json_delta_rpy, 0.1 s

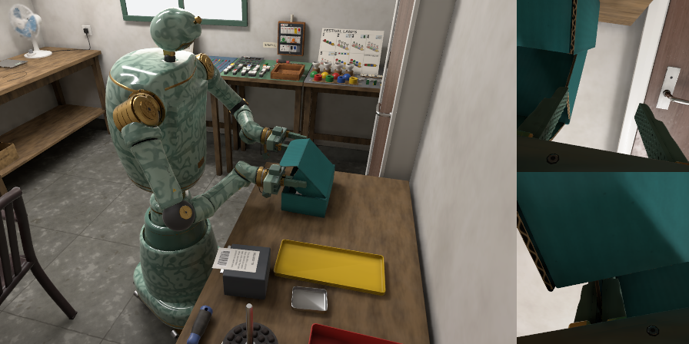R 559 -113 118, 100 -7 2, 7 100 2, 2. L 511 143 126, 99 -13 -6, 13 99 9, 76. Base. Camera 663 -1121 794, -21 82 -53, 97 24 0

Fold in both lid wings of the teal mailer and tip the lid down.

{"right": {"grip": 0.00}, "left": {"position": {"x": 6.6, "y": 2.0, "z": 10.6}, "rotation": {"roll": 4.0, "pitch": 3.9, "yaw": -3.7}}}
